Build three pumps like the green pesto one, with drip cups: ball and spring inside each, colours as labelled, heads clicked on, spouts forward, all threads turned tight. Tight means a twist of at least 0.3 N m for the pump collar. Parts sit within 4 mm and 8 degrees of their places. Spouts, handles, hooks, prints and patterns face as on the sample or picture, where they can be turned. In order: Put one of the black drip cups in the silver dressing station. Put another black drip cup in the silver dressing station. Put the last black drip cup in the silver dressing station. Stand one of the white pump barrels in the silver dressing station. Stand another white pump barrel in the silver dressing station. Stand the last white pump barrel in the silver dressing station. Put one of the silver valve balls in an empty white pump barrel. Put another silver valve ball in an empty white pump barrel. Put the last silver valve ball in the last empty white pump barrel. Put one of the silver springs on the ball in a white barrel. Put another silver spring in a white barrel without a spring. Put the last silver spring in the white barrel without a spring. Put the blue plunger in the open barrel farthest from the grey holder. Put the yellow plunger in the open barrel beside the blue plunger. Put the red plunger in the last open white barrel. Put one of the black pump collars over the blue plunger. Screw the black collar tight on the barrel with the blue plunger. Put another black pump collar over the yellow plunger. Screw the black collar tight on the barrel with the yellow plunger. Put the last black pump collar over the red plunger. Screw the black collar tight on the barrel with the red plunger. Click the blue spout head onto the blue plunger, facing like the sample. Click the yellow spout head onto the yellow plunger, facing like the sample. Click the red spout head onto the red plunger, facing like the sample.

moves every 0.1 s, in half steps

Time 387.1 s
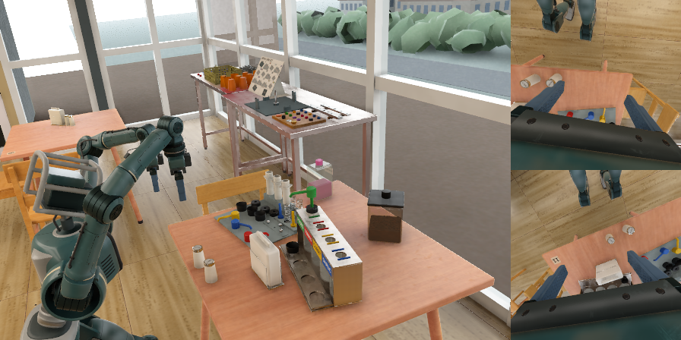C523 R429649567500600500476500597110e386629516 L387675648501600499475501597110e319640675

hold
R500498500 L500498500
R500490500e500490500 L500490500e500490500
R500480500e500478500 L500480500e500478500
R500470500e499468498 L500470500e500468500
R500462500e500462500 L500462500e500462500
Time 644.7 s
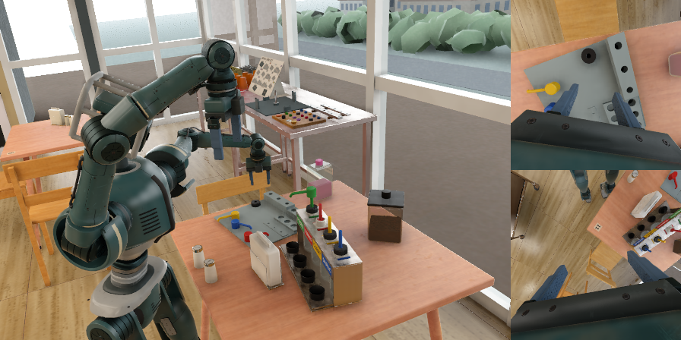C523 R477590493499600500531500595110e414570472 L487712712499598517600500503062e420640675

L467582571504474499500
L471586561504476499500
L478582544502482499500
L485572527502490499500
L492550515
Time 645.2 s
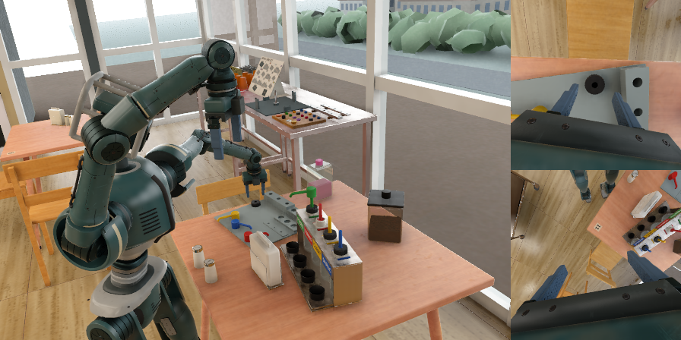C523 R477590493499600500531500595110e414570472 L480734727497598520598499522062e433642673

L495526506
L498510501
L500504500
hold
hold
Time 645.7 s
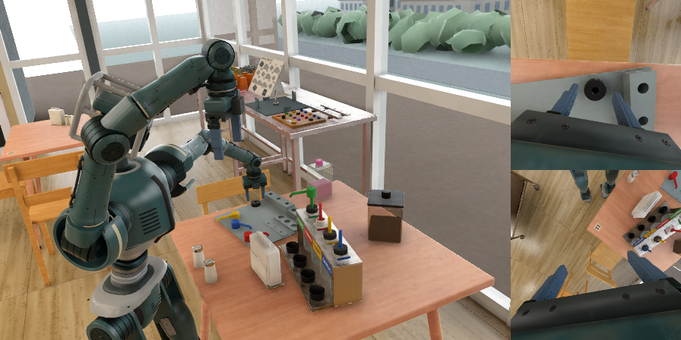C523 R477590493499600500531500595110e414570472 L480737728497598520598499522062e437643672

hold
L498510499499500502500
L498520501
L500524500
L500526500500500500488
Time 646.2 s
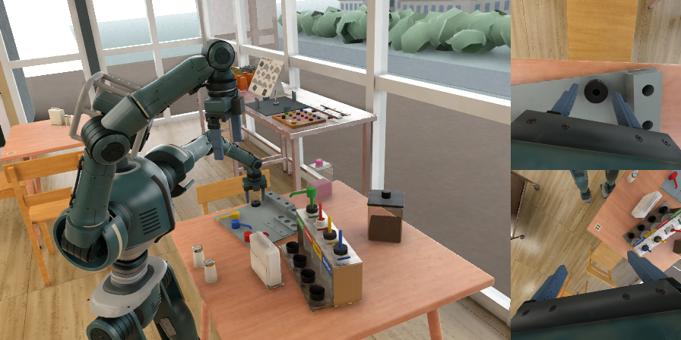C523 R477590493499600500531500595110e414570472 L480740727496598520598500522062e442643670

L498524501
L500520500
L500512500
L500506500
hold
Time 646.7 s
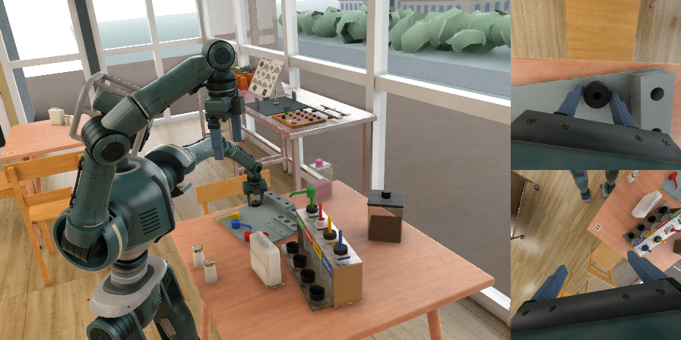C523 R477590493499600500531500595110e414570472 L480744728496598520598500521050e447645668

L500500500
hold
L500500500500500500492
hold
hold
L500500500500500500497
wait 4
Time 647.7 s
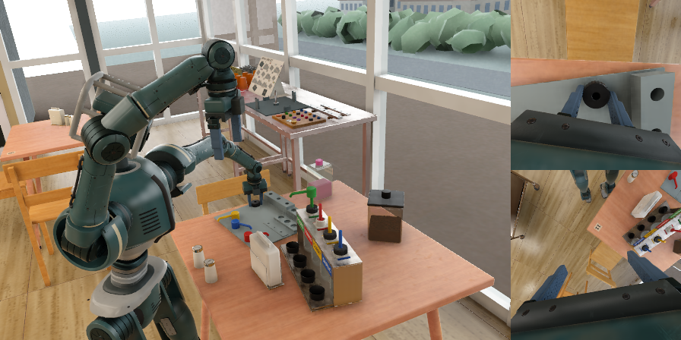C523 R477590493499600500531500595110e414570472 L480744728496598520598500521044e447645668

L500486500
L502466499
L504446493e435478526
L507434488500502500500e428480524
Re498498499 L510426484502504499500e432482517
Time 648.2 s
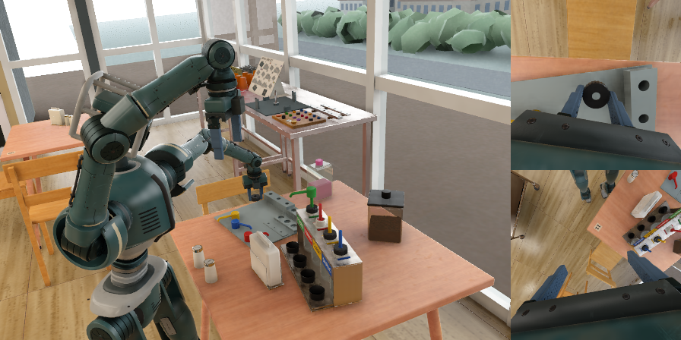C523 R477590493499600500531500595110e414569472 L480735726496598519598500521044e436641672

L517418472502506501500
L525410457502506501500
L529412443500508500500
L533420436500508500500
L537428428500508500500
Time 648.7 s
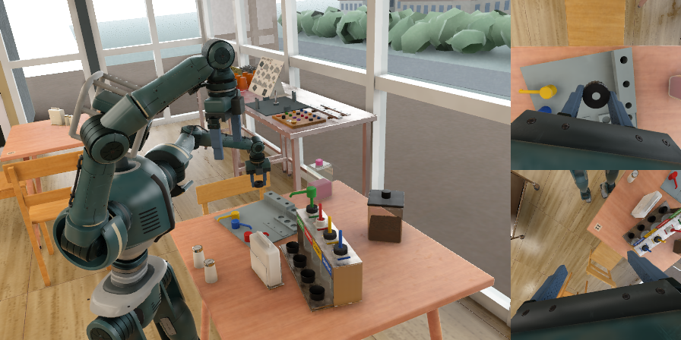C523 R477590493499600500531500595110e414569472 L487713714497598521599499516044e422637674

L539436421501508502500
L538440419499508502500
L541444416498508501500
L543448414498506501500
L543452414500506500500
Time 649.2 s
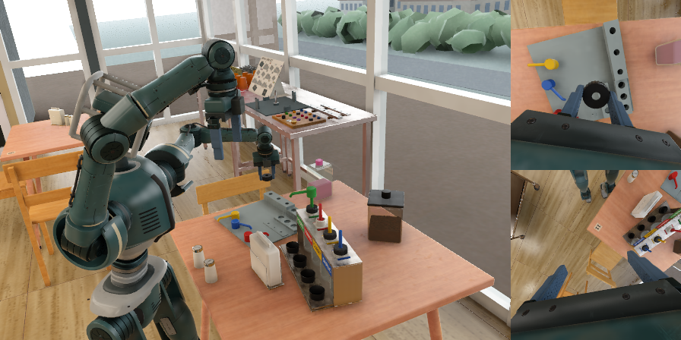C523 R477590493499600500531500595110e414569472 L497696693498598520600500510044e424636674

L545454413500508500500
L544456411500508500500
L545460409498508501500
L545464409498506501500
L545466409500506500500
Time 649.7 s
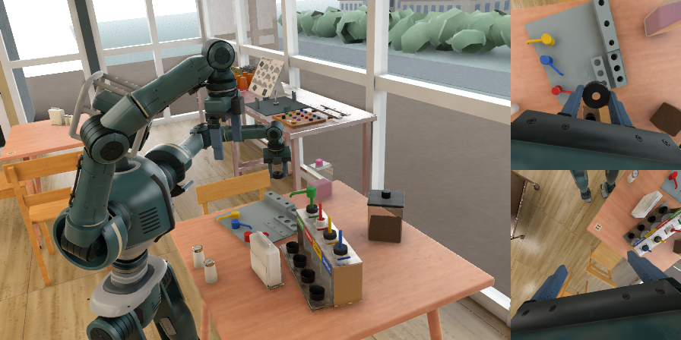C523 R477590493499600500531500595110e414569472 L509685669500598520600500503044e436637672

L547468408500508500500
L547470406500508500500
L547472406498506501500
L547474406500506500500
Re500502500 L549478406500508500500e573494457
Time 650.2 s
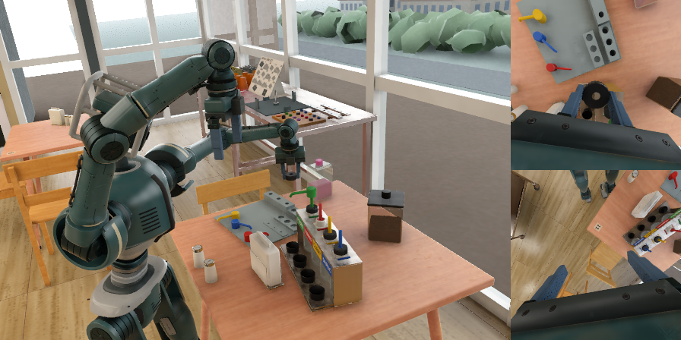C523 R477590493499600500531500595110e414569472 L522677644501598520600500497044e455638665

L548482404500508500500
L548484404500508500500
L548490404498508501500
L550496403498506499500
L548506404499506498500
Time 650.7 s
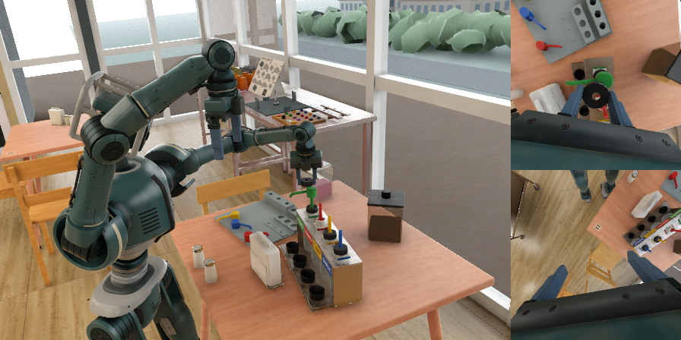C523 R477590493499600500531500595110e414570472 L535674619502598520599500490044e474637650

L544516411500506500500
L535530431500504500500
L523536453
L512530478
L504516493
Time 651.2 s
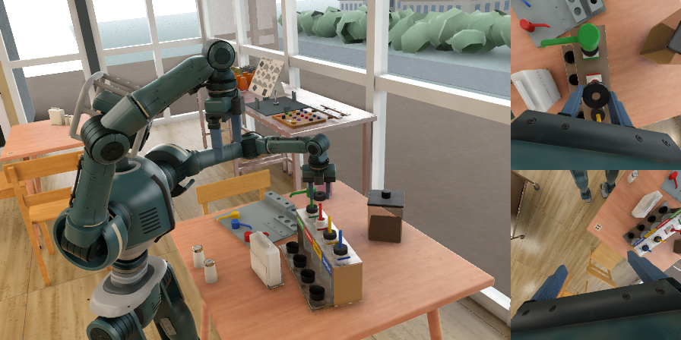C523 R477590493499600500531500595110e414570472 L543681603502598520599500487044e483639637

hold
hold
hold
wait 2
L501512502
L501524502
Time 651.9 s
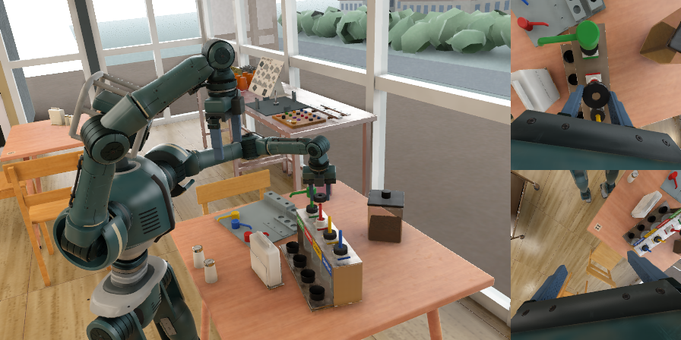C523 R477590493499600500531500595110e414570472 L543682603503598520599500487044e483639637

L499534502
L500534500
L500528500
L500518500
L500514500
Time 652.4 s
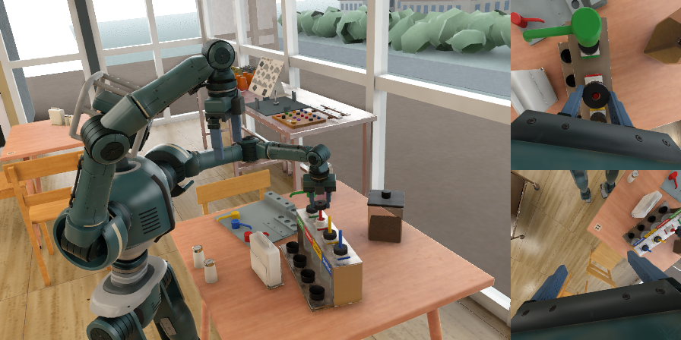C523 R477590493499600500531500595110e414570472 L543690603503598520599500487044e483642638

L500512500
L500508500
hold
hold
hold
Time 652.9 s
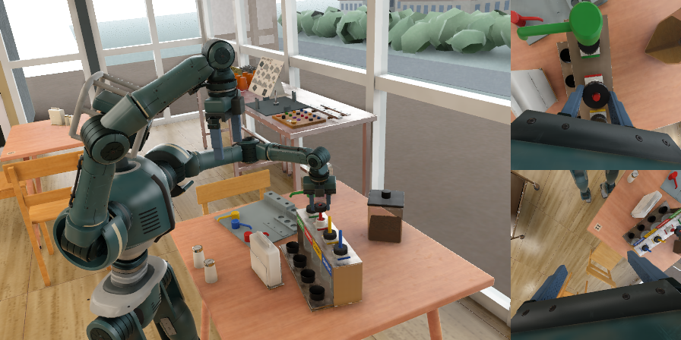C523 R477590493499600500531500595110e414570472 L543691603503598520599500487044e482643638

L500520500e500502500
L500538500e500506500
L500544500
L500538500
L500530500
